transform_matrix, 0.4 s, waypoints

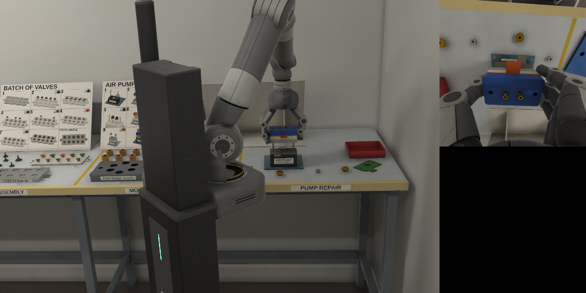R 461 196 921, 0 0 -100, -78 63 0, 93, tips 0 -60 176, 30 55 178, 0 56 178, -30 56 178. Base. Camera -698 -1167 1521, 51 79 -33, 83 -56 -5
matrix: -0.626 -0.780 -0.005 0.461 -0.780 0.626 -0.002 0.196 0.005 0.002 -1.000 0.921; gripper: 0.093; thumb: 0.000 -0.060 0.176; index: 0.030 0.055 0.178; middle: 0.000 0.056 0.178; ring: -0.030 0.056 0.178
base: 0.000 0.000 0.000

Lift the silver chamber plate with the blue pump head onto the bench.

matrix: -0.627 -0.779 -0.006 0.461 -0.779 0.627 -0.003 0.196 0.007 0.003 -1.000 0.968; gripper: 0.078; thumb: 0.000 -0.044 0.175; index: 0.030 0.046 0.178; middle: 0.000 0.046 0.178; ring: -0.030 0.047 0.178
